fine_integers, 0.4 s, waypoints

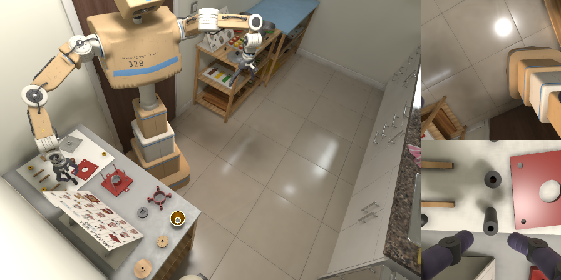R 298 -566 101, 0 0 -100, -42 91 0, 32, tips 0 -25 146, 0 24 146. L 385 414 505, 0 0 -100, 0 -100 0, 126, tips 0 75 146, 0 -74 147. Base. Camera 1143 -324 1305, -48 38 -79, 50 86 10
29790,-56569,10091,6804,-30667,-4,3216,0,-2485,14582,0,2391,14610,38513,41392,50455,-31402,8,34,12610,0,7452,14604,0,-7407,14654,0,0,0

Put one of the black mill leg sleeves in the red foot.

29651,-56637,6567,6793,-30674,0,3283,0,-2487,14578,0,2401,14605,38493,41398,50461,-31401,6,53,12610,0,7452,14604,0,-7407,14654,-10,0,-1
